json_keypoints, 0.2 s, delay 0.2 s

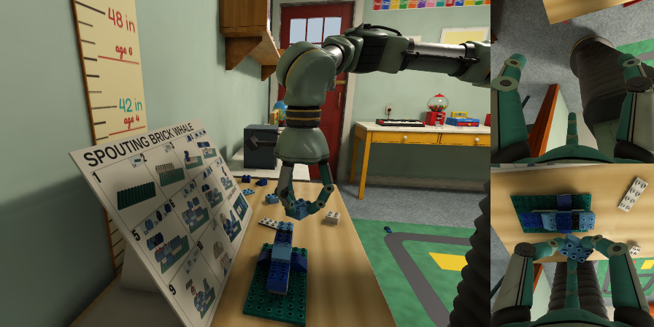R 570 -98 128, -1 0 -100, -71 -71 1, 31, tips 0 -22 146, 21 12 146, -21 11 146. L 345 113 325, 0 0 -100, 10 -100 0, 142, tips 0 82 147, 71 -41 147, -71 -41 147. Base. Camera 675 350 334, -1 -96 -27, -100 1 0
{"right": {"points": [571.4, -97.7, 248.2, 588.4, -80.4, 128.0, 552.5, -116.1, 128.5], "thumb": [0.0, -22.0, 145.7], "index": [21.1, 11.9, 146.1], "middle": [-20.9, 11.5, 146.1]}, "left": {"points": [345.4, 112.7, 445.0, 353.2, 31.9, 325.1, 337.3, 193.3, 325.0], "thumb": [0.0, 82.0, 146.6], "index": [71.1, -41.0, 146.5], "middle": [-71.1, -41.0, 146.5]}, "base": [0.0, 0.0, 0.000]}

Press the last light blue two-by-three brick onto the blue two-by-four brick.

{"right": {"points": [616.1, -2.7, 220.7, 621.4, 13.7, 100.6, 611.0, -20.7, 100.8], "thumb": [0.0, -9.5, 140.0], "index": [2.5, 2.7, 137.4], "middle": [-1.9, 3.5, 137.1]}, "left": {"points": [345.2, 113.4, 445.0, 353.0, 32.6, 325.0, 337.0, 194.0, 325.0]}, "base": [-0.1, -0.1, 0.000]}
